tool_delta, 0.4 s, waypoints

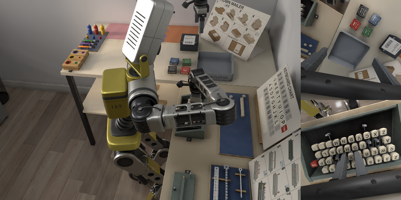R 160 982 958, 0 100 0, 20 0 98, 19. L 215 735 1344, 0 100 0, -7 0 100, 110. Base. Camera 1051, -5 69 72, 100 7 0

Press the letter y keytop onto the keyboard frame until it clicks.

R500500494500500500500 L500500500 B500500500
